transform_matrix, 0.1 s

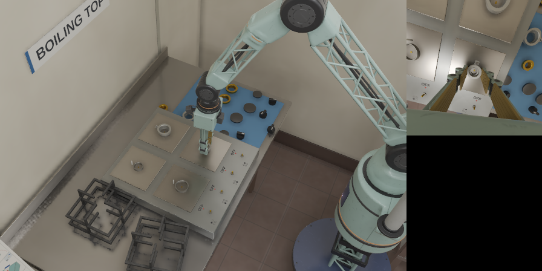R 728 131 918, 0 0 -100, 16 -99 0, 44. Camera 269 1171 2376, 26 -57 -78, -89 -45 3
matrix: 0.988 0.157 0.000 0.728 0.157 -0.988 0.000 0.131 0.000 0.000 -1.000 0.918; gripper: 0.044

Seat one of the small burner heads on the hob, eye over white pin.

matrix: 0.986 0.165 0.000 0.728 0.165 -0.986 0.000 0.131 0.000 0.000 -1.000 0.917; gripper: 0.058
